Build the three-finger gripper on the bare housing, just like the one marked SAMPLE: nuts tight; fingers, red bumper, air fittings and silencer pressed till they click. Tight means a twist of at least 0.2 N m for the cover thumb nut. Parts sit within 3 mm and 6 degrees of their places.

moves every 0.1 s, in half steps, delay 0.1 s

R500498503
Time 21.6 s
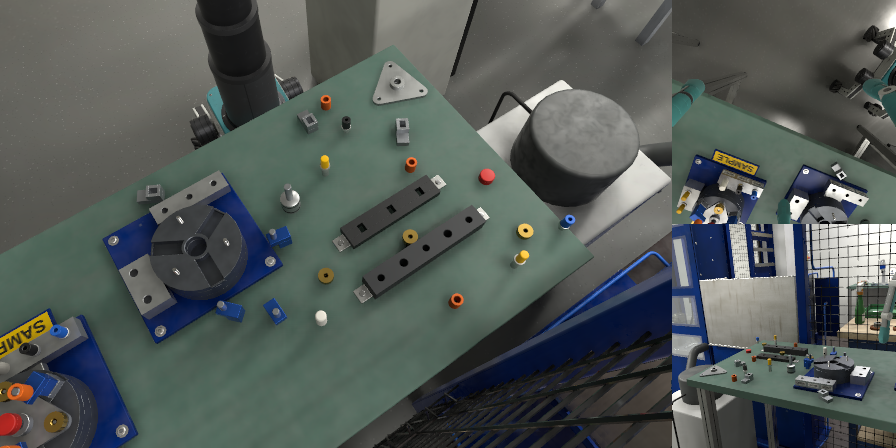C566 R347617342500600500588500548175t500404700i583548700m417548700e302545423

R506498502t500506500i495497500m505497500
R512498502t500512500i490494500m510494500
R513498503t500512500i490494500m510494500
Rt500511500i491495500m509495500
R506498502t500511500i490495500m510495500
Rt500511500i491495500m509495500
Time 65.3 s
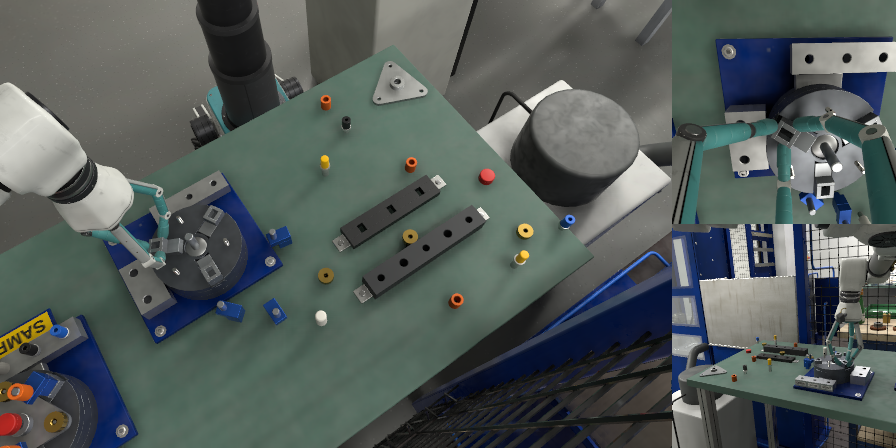C566 R431666315509600502600491504020t500485699i515509699m486508699e354567362

hold
R503482503t500504499i488499497m512497497
R503464503t500503499i489499497m511498497
R503448503t500502499i490499498m510498497
R502444504i491499498m510498497
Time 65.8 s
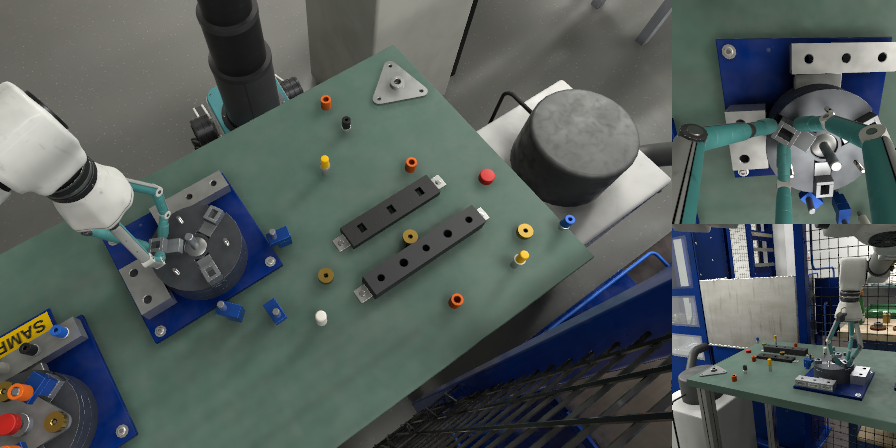C566 R431665315509600502600491504020t500486699i515509699m485509699e354567362

R502458504t500501500i492499498m509498498
Ri489497497m510498497
R500490503t500502499i487496496m511497496
Ri491498497m510498497
Rt500500499i493499498m508498498
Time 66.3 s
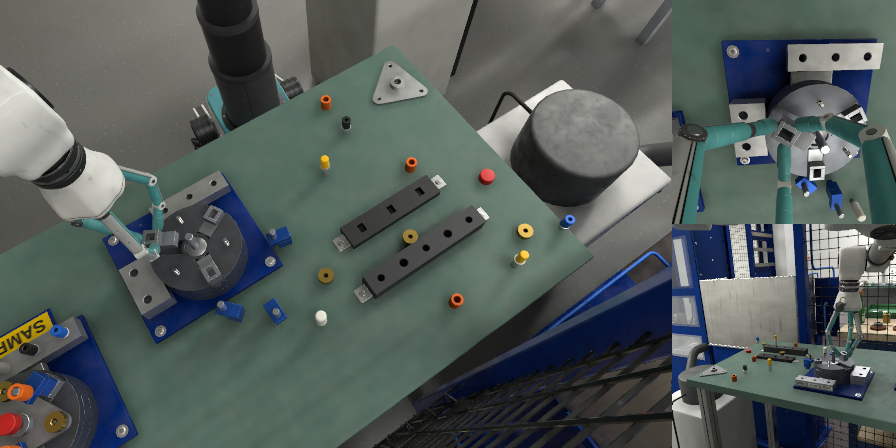C566 R432658315508600502600492504020t500485699i515510699m485509699e353565362

Rt500502499i488496496m511497496
R502498504499500504500t500506499i484494495m515495495
R503500503498498514500t500506498i484494494
R505502504498496524500m516495494
R507504504498494530500i486496495m515496495
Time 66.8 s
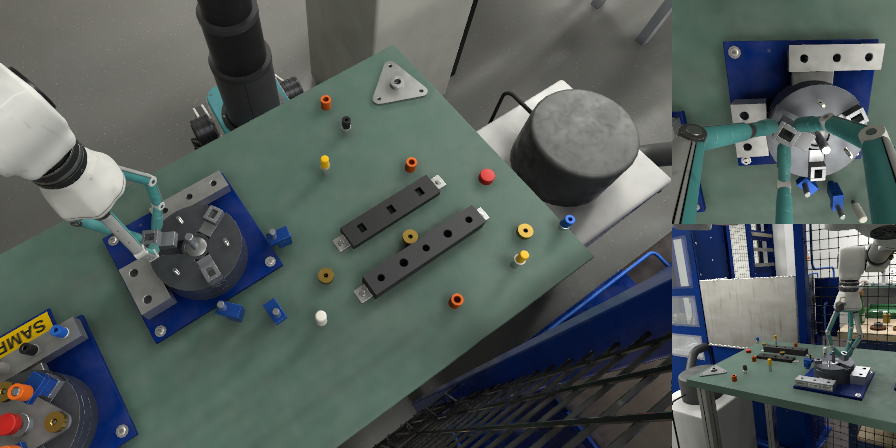C566 R431658315506600501600494505019t500486698i515509699m485509699e354564361

R507506504498496527500m516495495
R506512505i485495495
R502514504i484495495
R499516504
R499516504499498502500
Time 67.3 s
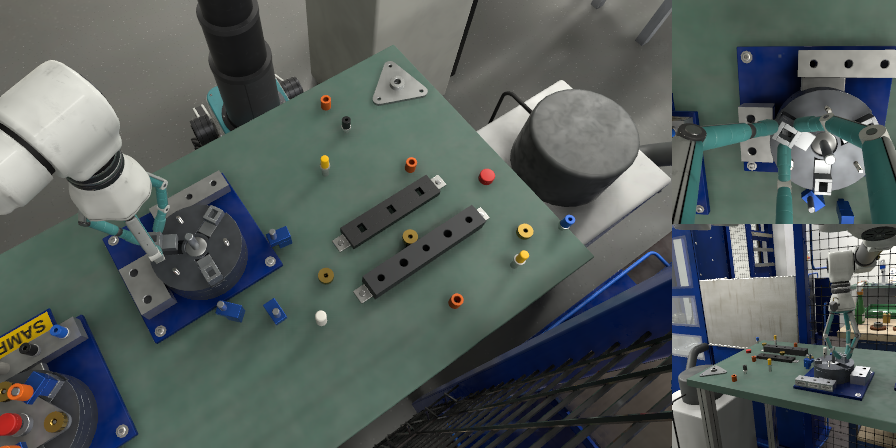C566 R431661315491600500599509507019t500487698i515509699m485509699e363564358

R502514504t500504499
R503510503
hold
R502500501m517495494
R502496501500498500500
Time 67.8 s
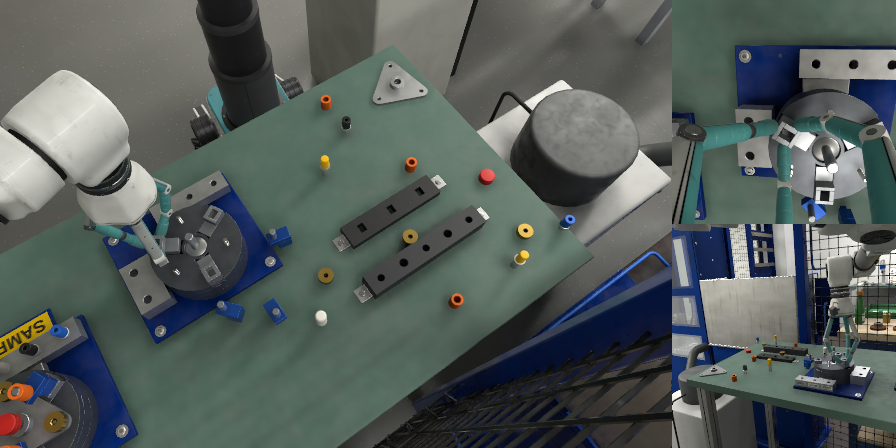C566 R431664315491600500599509508019t500486698i515510699m485509699e364565357

R502496504
R502496504500502500500m516496495
R500496506498506499500
R500496506498504499500
R499496504500500500500
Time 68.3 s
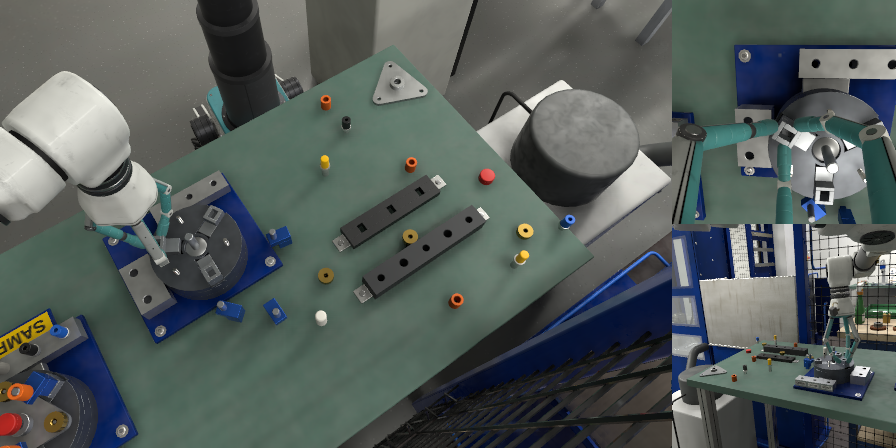C566 R431664315491600500599509507019t500486698i515510699m485509699e364565357

R499496504500496500500
Rt500503500
R499496504500500500500
R499496502500502500500
R499496502500504500500i486496496
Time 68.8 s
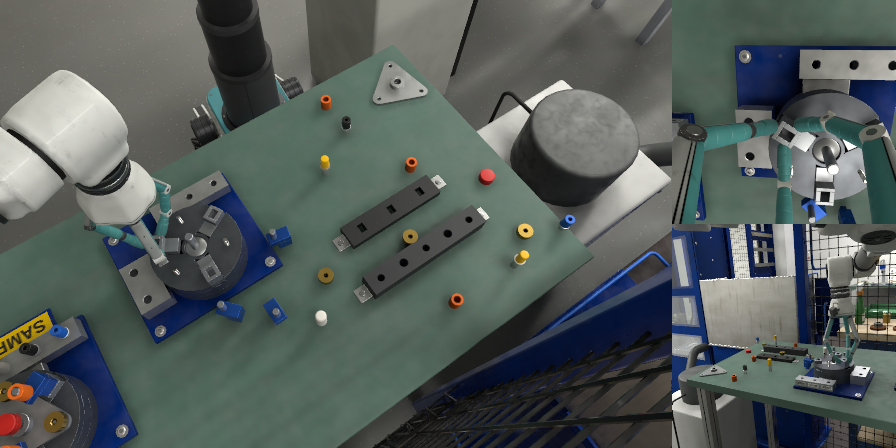C566 R431664316491600500599509508020t500486699i515510699m485509699e363565358

R502496501500502500500t501502499i487497496m514497496
R502496501500496500500t501501499i488498496m512497496
R503496503i490498497m510497497
R503496503500498500500i489497496m511497496e504496498
R502500504t500504499i483494494m515495495
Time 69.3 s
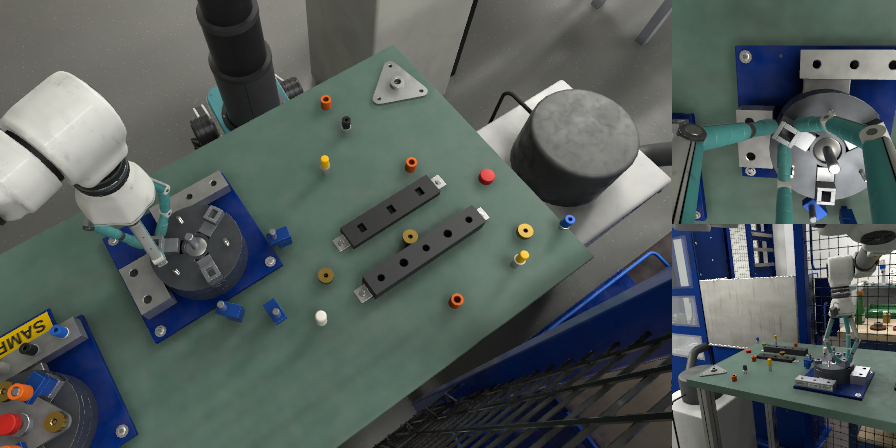C566 R431664315491600500599509508020t500486698i515510699m485509699e363565358

R502504504t500505499m516495495
R502510504
R500512503i484495495
R500510503i485495495m516496495
Ri486496496
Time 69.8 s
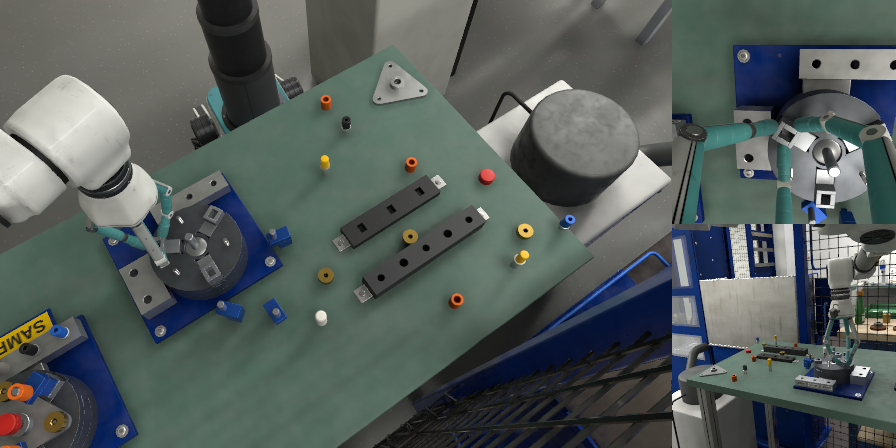C566 R431666315491600500599509508019t500486698i515510699m485509699e364565357

Rt500503499
Rm515496495
Ri486496496
Rm515497495
Rt500502500i489497497m511497497
Rt500501500i496499499m504499499
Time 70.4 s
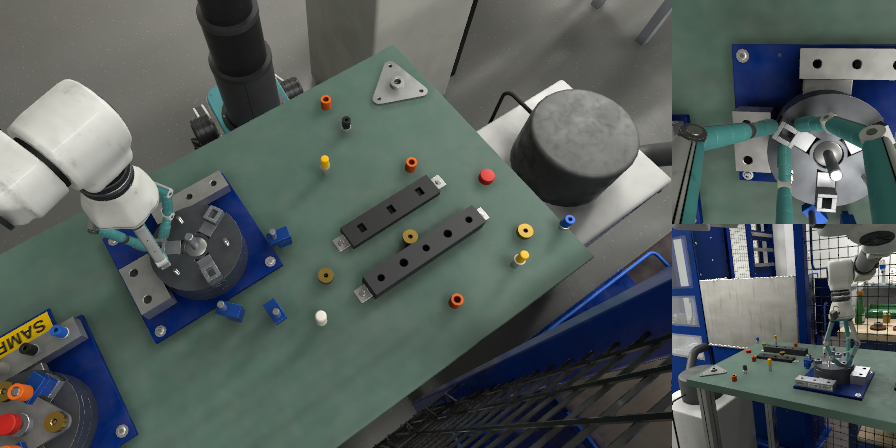C566 R431667315491600500599509508020t500486698i515510699m485509699e364566357

Rt500499500i501500500m499500500
Rt500499500i501501500m499501500
Rt500498500i501501500m499501500
Rt500497500i502501500m498501500
Rt500493500i505503500m496503500
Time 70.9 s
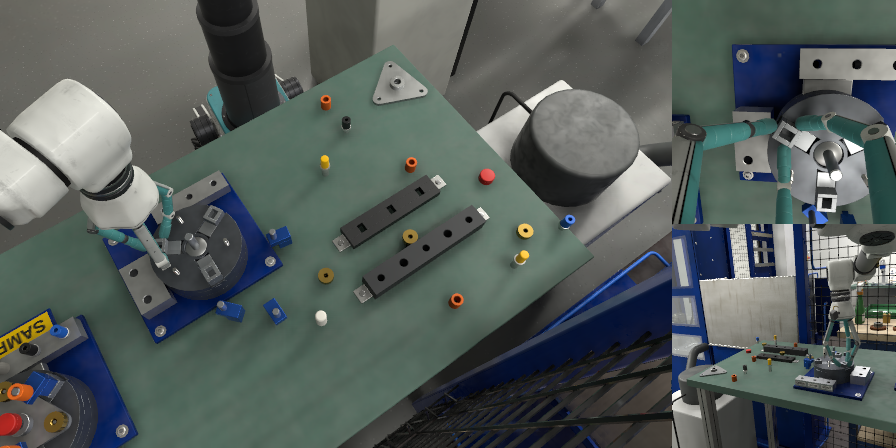C566 R431666315491600500599509508024t500484699i517511700m483510699e364566357

Rt500493500i504502500m496503500
Rt500494501i502501500m497502500
hold
hold
hold
R502476504
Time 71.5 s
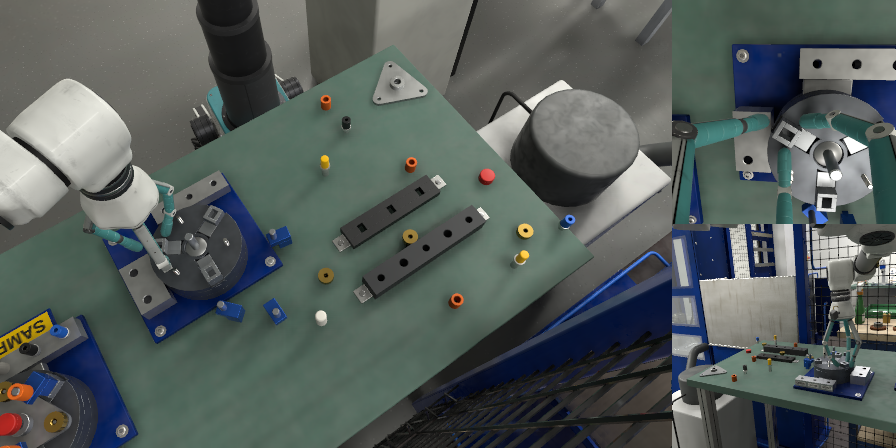C566 R431666315491600500599509508037t500476700i521513700m479513699e364566357

R505454507t500498500i502500500m498500500
R517430517500496500500
R535424533500492500500
R561438558501484498500
R584460577501476498500
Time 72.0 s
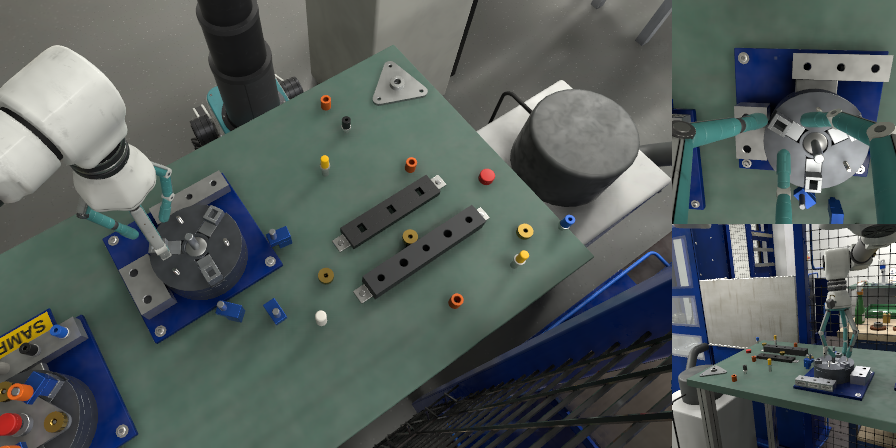C566 R434657318491600500599509510040t500474700i523513700m477513699e363563357

R599486593501472498500e551496483
R607500599503468497500
R610510602504468498500
R610512602504468498500
R610514602503468497500
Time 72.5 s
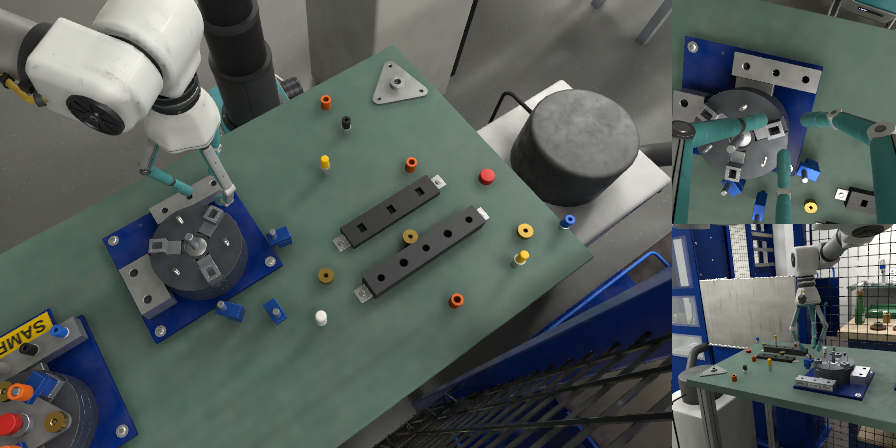C566 R454655336493600500595507530040t500474700i523513700m477513700e373561354

R610514602503468497500
R610516602503468497500
R607516602503470497500
R609516601501470496500e598516499
R609514601501468496500e600514504
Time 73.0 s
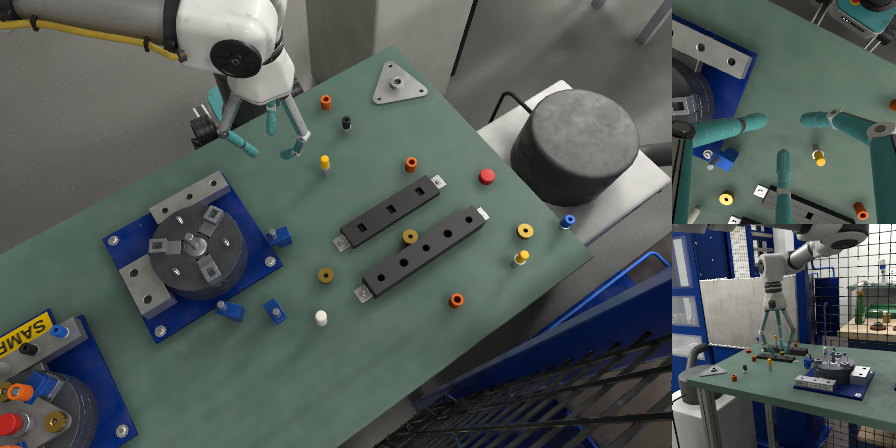C566 R475658356494600500587505550040t500474700i523513700m477513700e391565352

R610514602501468496500e606516509
R609516604503468497500e609518514
R610516602503468497500
R609514601501468496500
R610514602501468496500
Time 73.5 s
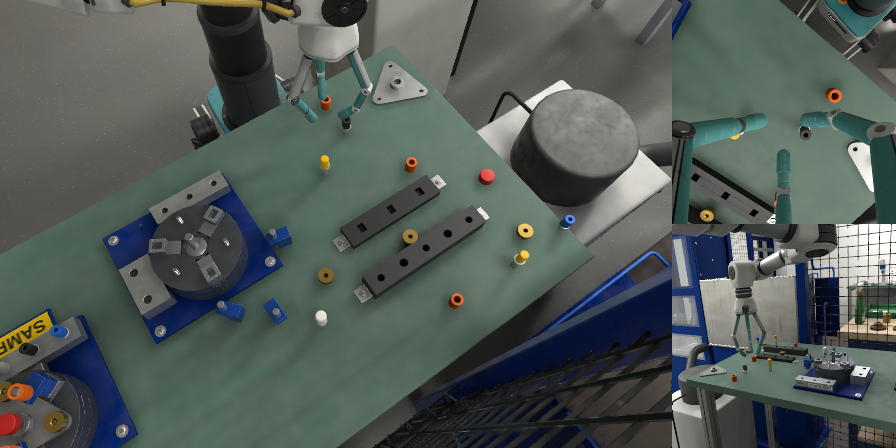C566 R497662376496600500574503567040t500474700i523513700m477513700e414568355

R609514601501468496500
R609516601501468496500
R606518598501468496500
R594526591500470494500
R580534576498470496500
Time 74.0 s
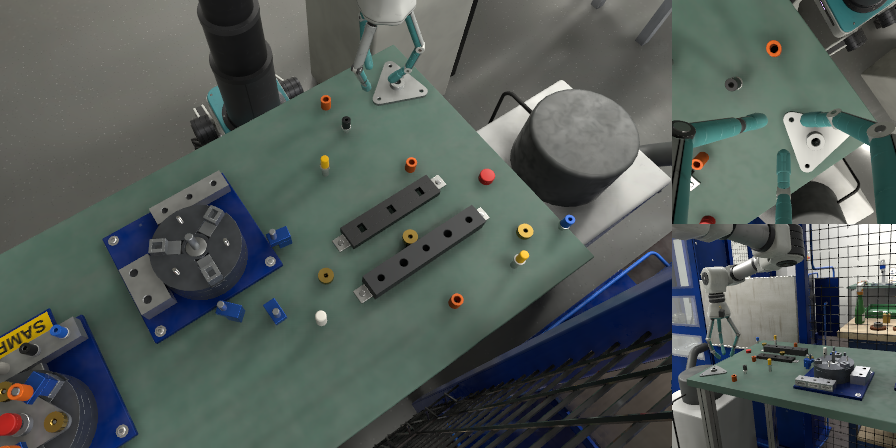C566 R518665395498600500557501582040t500474700i523513700m477513700e437573363

R555544555500478497500
R534546534
R515534516
R505520507
hold
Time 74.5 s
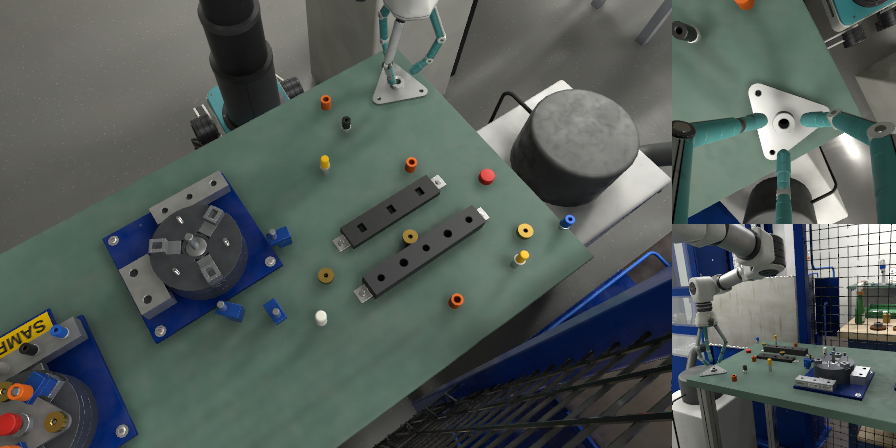C566 R527673404499600500547500588040t500474700i523513700m477513700e448578371

hold
hold
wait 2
R503514503
R503528503
R503538503
